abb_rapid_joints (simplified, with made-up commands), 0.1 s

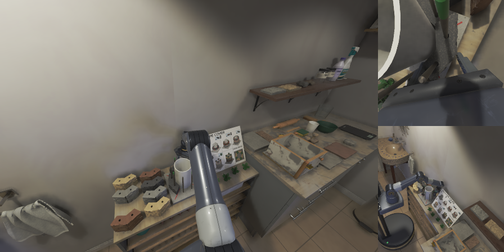R joints 14 71 47 12 78 35, 615 -92 88, -20 26 -94, 80 60 0, 77. Torso joints 582. Base. Camera 23 117 829, 77 -34 -54, -40 -92 0
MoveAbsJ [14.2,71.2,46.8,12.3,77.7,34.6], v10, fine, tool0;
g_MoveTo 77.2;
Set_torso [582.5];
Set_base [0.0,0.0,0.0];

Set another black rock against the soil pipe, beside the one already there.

MoveAbsJ [14.2,73.8,46.0,12.5,75.2,33.8], v200, fine, tool0;
g_MoveTo 60.1;
Set_base [0.1,0.0,0.0];
